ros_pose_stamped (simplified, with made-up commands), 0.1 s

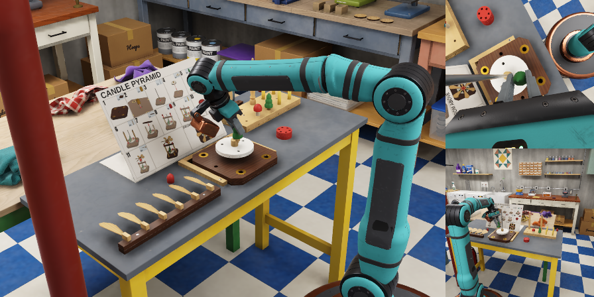R 547 19 145, -13 -46 -88, -97 26 1, 24. Base. Camera -463 1129 904, 61 -63 -48, -73 -68 -3
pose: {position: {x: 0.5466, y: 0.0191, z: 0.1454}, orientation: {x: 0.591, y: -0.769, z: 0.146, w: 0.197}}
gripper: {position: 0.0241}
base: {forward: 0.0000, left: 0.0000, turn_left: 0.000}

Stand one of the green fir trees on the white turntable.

pose: {position: {x: 0.5462, y: 0.0185, z: 0.1367}, orientation: {x: 0.591, y: -0.769, z: 0.146, w: 0.195}}
gripper: {position: 0.0000}
base: {forward: -0.0002, left: -0.0001, turn_left: 0.000}
